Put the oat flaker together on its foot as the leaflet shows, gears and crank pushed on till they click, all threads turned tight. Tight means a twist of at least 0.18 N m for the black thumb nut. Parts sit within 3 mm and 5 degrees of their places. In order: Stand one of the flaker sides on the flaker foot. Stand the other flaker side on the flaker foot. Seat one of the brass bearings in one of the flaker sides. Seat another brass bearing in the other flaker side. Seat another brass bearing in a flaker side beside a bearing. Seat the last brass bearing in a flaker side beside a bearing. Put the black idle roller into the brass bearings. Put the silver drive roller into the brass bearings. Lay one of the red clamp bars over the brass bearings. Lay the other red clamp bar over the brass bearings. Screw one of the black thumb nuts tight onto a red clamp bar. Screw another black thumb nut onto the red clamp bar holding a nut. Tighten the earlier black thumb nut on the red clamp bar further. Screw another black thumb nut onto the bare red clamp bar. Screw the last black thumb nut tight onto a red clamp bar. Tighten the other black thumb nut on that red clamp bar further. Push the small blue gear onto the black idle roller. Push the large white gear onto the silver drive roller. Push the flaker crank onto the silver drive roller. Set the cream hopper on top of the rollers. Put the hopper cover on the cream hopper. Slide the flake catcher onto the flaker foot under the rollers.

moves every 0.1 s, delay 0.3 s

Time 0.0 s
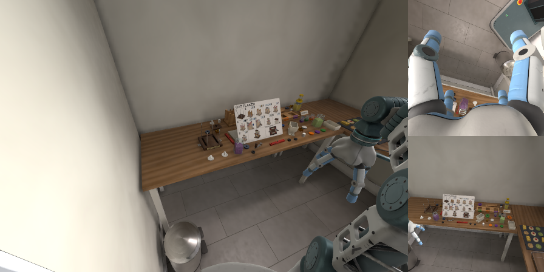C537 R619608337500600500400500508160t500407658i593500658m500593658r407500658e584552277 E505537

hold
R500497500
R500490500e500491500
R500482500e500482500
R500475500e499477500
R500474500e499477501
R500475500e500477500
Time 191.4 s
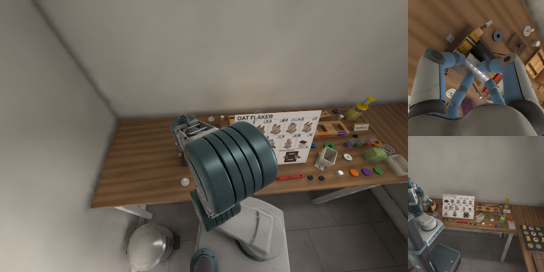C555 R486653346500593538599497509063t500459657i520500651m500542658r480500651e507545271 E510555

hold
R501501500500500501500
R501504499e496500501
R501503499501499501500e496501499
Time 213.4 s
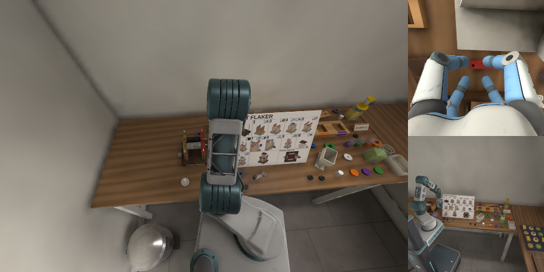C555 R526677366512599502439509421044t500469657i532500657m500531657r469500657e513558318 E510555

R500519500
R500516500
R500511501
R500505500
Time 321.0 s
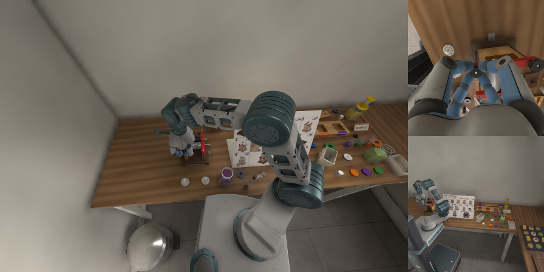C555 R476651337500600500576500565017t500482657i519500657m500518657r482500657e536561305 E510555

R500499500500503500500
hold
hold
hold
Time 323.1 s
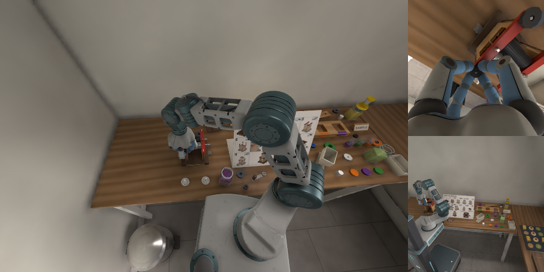C555 R476651337500600500600500498018t500482657i519500657m500518657r482500657e536561305 E510555

Rt500500499i499500500m500501500r499500500
Rt500498500i502500500m500502500r498500500
R500499500t500496500i504500500m500504500r496500500
Rt500492500i508500499m500507499r493500499
Rt500492500i508500500m500507499r492500499
Rt500495500i505500500m500505500r495500500
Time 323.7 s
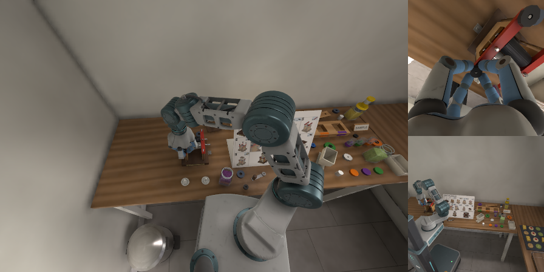C555 R476651337500600500600500497022t500480657i520500657m500521658r479500658e536561306 E510555

Rm500502500
R500500500500499500500
R500499500500496500500
R500499500500483500500
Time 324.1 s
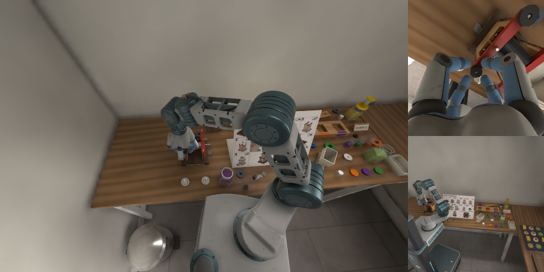C555 R476651337500600500600500496037t500472657i528500657m500528657r472500657e536561305 E510555

R500499500500464500500
R500499500500450500500e500500500
R500500500500445500500
R501500500500445500500
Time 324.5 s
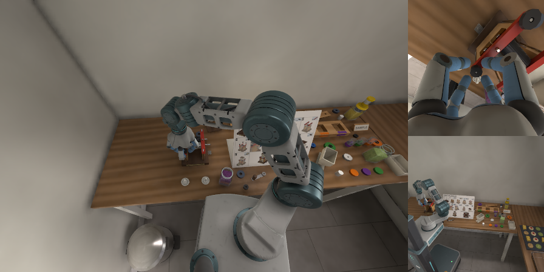C555 R476651337500600500600500507037t500472657i528500657m500528657r472500657e536560305 E510555

R500500500500445500500
R500500500500445500500
R500500500500445500500e500501500
R500500500500446500500
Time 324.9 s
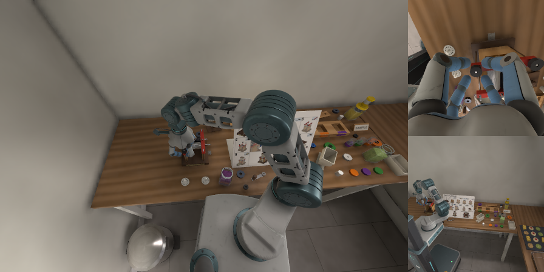C555 R476651337500600500567500574037t500472657i528500657m500528657r472500657e536560306 E510555

R500500500501446500500
R500500500501445500500
R500500500500445499500
R500500500500445499500
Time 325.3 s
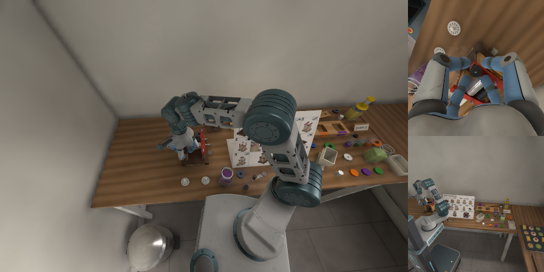C555 R476651337500600500493500600037t500472657i528500657m500528657r472500657e536560306 E510555

R500500500500445499500e500502499
R500500500500445500500
R501499500500445500500
R500500500500445500500
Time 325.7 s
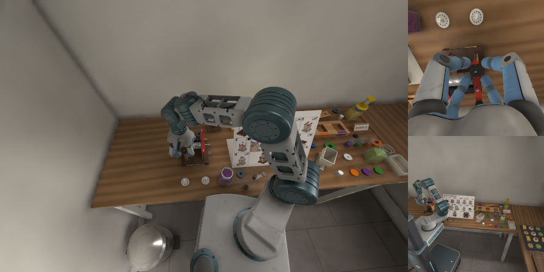C555 R476651337500600500423500564037t500472657i528500657m500528657r472500657e535558306 E510555

R500500500500446500500
R500500500501446500500
R500500500501445500500
R500496500500455499500
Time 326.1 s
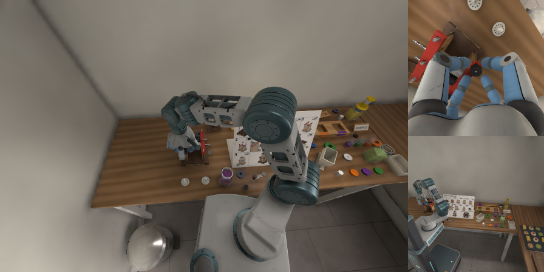C555 R476651337500600500401500488037t500472657i528500657m500528657r472500657e536558306 E510555

R500491500500473499500
R500488505500484500500
R499487513500486500500
R498490523500484500500
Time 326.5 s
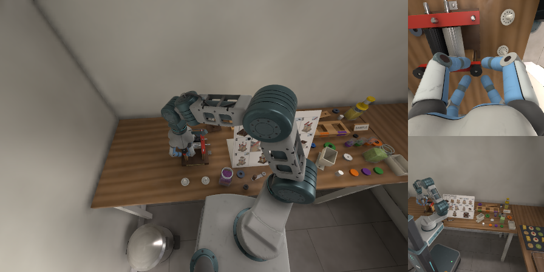C555 R476650337500600500436500423037t500472657i528500657m500528657r472500657e535557307 E510555

R497496531500483500500e493510514
R497500535500482500500
R498501536501482500500
R497500535501483500500
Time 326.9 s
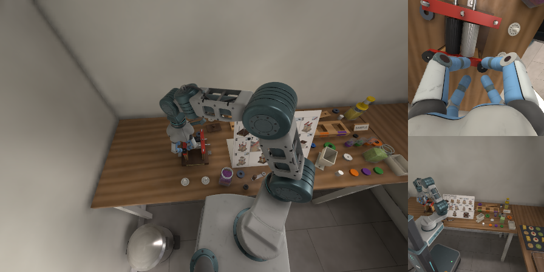C555 R475645342500600500457500410037t500472657i528500657m500528657r472500657e535557309 E510555

R497500535501483500500
R498504530500483500500
R498510520500483500500
R499512510501484500500
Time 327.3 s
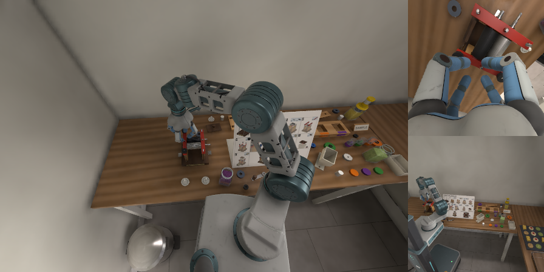C555 R474645357500600500481500402037t500472657i528500657m500528657r472500657e531562316 E510555

R500511503501488501500
R501508500500493500500
R500504500500497500500
hold
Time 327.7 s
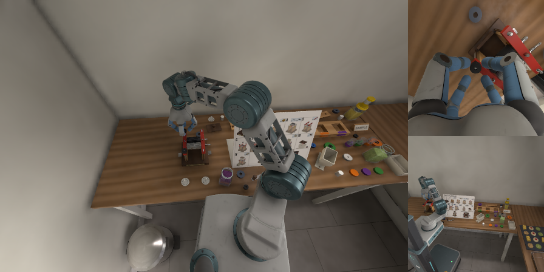C555 R473648366500600500507500400037t500472657i528500657m500528657r472500657e527566322 E510555

hold
hold
R500500499t500512500i489500500m500489500r511500500
hold
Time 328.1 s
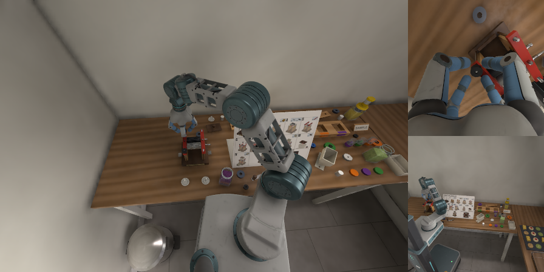C555 R473651367500600500513500401037t500472657i528500657m500528657r472500657e527566323 E510555

R500501499500503500500t500505500i495500500m500495500r505500500
R500501500500509500500t500507495i489500494m500489494r512500494
R500501500500526500500t500517489i474500484m500474484r525500484
R500501500500544500500t500525483i463500473m500464474r536500474
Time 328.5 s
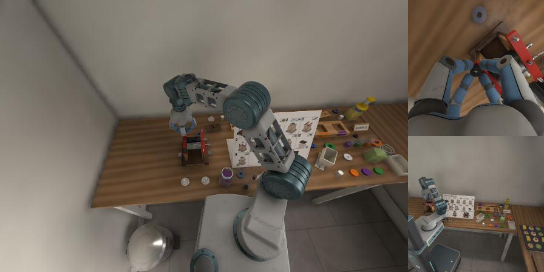C555 R473651367500600500512500401022t500480658i521500658m500521658r480500658e527566322 E510555

R500500499500553500500t500525484i463500473m500464473r535500474e501501499
R500499499500555500500i463500473r535500474
R500499499500556500500
R500499499500555500500
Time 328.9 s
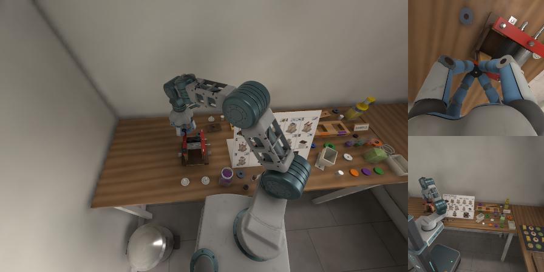C555 R473651367500600500467500406018t500481655i519500656m500518656r482500656e527566322 E510555

R500499499500555500500
R500499499500555500500
R500499499500555500500e501500499
R500499499500555501500
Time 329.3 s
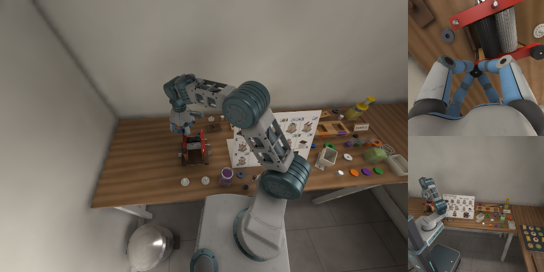C555 R473651367500600500409500459018t500481655i519500656m500518656r482500656e527566322 E510555

R500499499500555501500
R500499499500555500500
R500499499500555500500
R499499499500555500500e501503499
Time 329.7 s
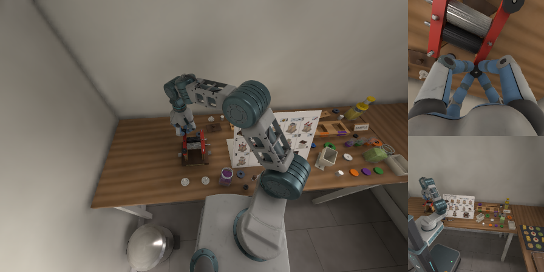C555 R473651367500600501407500538018t500482655i519500656m500518656r482500656e527566322 E510555

R499499499500555501500
R499499499500555501500
R499499499500555501500
R499499499500552500500
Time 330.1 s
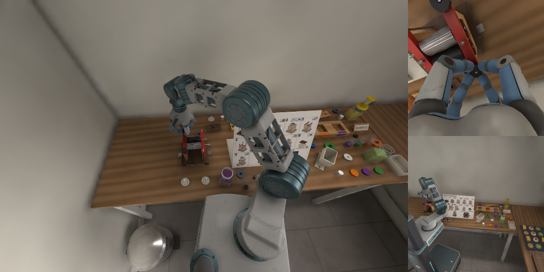C555 R474651367500600501464500593018t500482655i519500656m500518656r482500656e527565322 E510555

R499499499500534500500
Ri461499471m501463473r534499475
R499499500500503501500t500522487i462499472r534499475
hold
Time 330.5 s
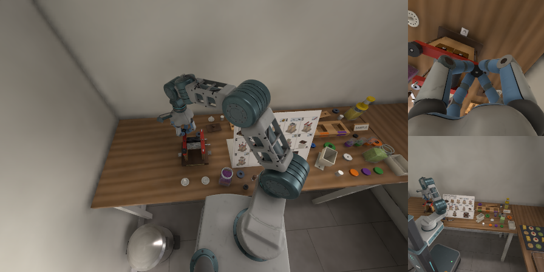C555 R474652366501600500536500593018t500482655i520500656m500519656r483500655e526565322 E510555

hold
R499499500500523500500
R499499500500546500500
R499499500500555500500
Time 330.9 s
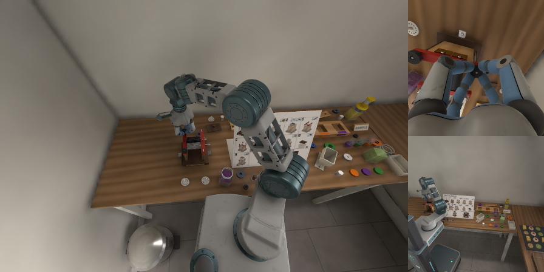C555 R474651366500600500541500591018t500482655i519500656m500519656r483500655e527565322 E510555

R499499500500553501500
R500499501500536501500
R503499502500516500500t500518489m501458470
Rt500517490m501457468r534500475
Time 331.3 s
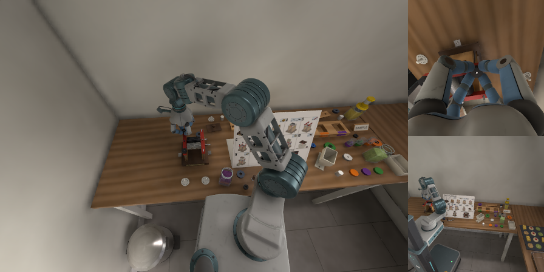C555 R473651366500600500585500552019t500484654i519500656m500522657r483500655e526564323 E510555

Rm501456467
Rt500513493i470500481m501465478r527500483
Rt500505498i489500495m500487494r510500495
Rt500499500i501500500m500501500r499500500
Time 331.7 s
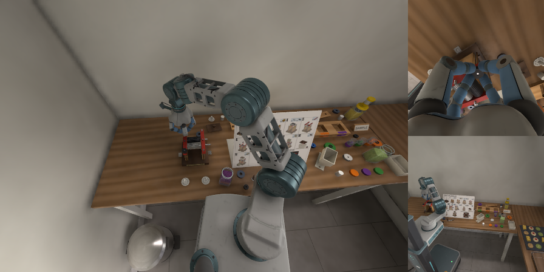C555 R473651366500600501594500533018t500486654i519500656m500522657r483500655e526564322 E510555

Rt500497500i503500500m500503500r497500500
Rt500496500i504500500m500505500r496500500
Rt500498499i503500499
Rt500499499m500502500
Ri501500500
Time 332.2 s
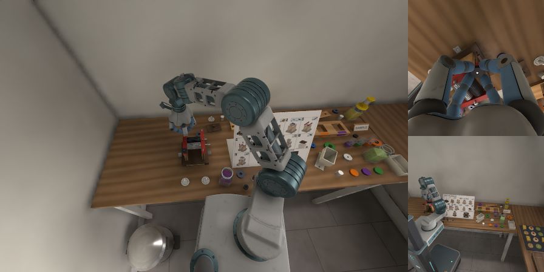C555 R473651366500600500595500532023t500482655i522500657m500524657r480500656e526564323 E510555

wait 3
R500496500
R500490500
R502483497
R504479493t500497501i501500500r498500500e508495493
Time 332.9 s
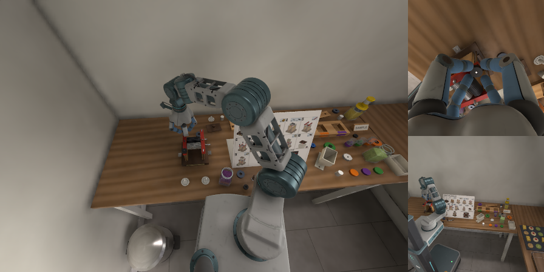C555 R474651366500600500595500532029t500480654i525500656m500527657r478500656e526564323 E510555

R511480482t500495503i502500501r496500501
R518483472t500494503r495500501
R524488463t500495502i502500501m500501500r496500501
R527491458
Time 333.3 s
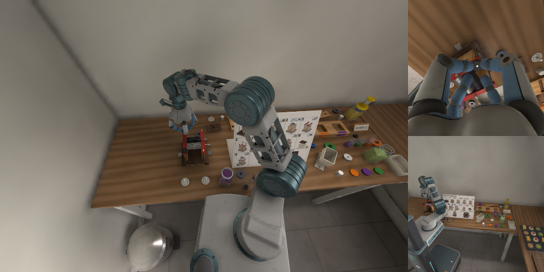C555 R474645365500600500595500532029t500480654i525500656m500527657r478500656e528561321 E510555

R529493456
R528494457i501500500r499500501
R524495463
R519496471
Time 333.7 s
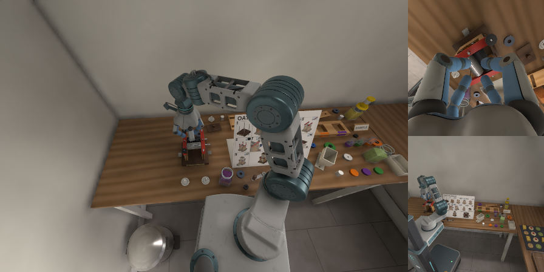C555 R484639351500600501595500532036t500473657i527500657m500528657r473500657e540554310 E510555

R511496482
R504497492
hold
R500500500
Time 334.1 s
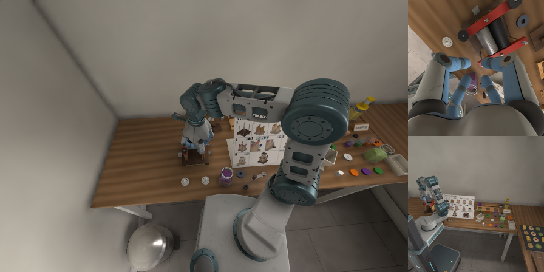C555 R494637335500600501595500532037t500473657i528500657m500528657r472500658e553549299 E510555

hold
hold
hold
hold
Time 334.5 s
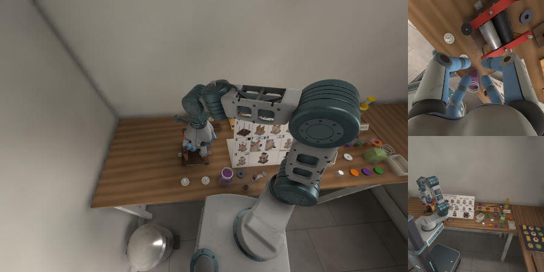C555 R495636333500600500595500532037t500473657i528500657m500528657r472500658e554548298 E510555

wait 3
B497500497
B489500489
R500500499 B478500477
B466501465
B457502455
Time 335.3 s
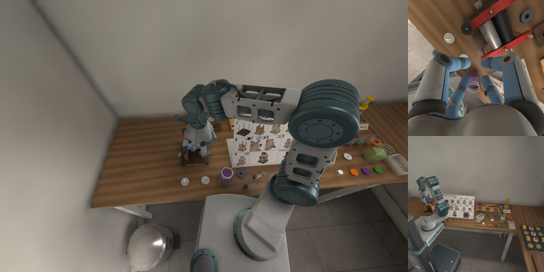C555 R495636333500600500595500532037t500473657i528500657m500528657r472500658e554548298 E510555

R501500499 B449503448
B443503443
B439503440
B437504438
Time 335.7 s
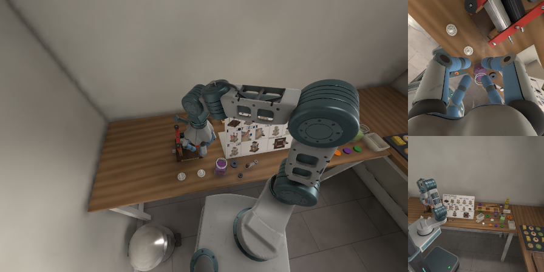C555 R495636333500600500595500532037t500472657i528500657m500528657r472500658e553548301 E510555

B438504438
B441503442
B446503448
B453502454
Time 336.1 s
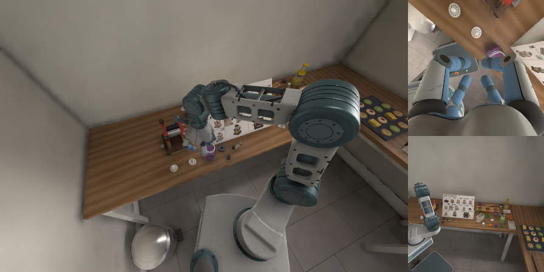C555 R495636333500600500595500532037t500472657i528500657m500528657r472500658e553548302 E510555

B462502463
B473501473
B484501485
R499500501 B495501495
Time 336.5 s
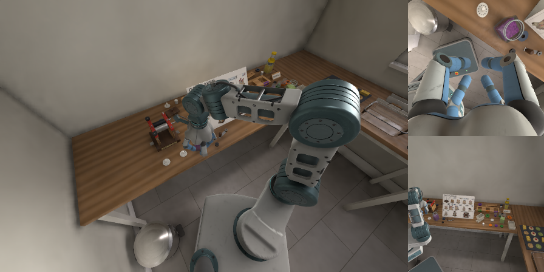C555 R495636333500600500595500532037t500472657i528500657m500528657r472500658e553548300 E510555

B506500493
B516500484
B525500471
B533499461
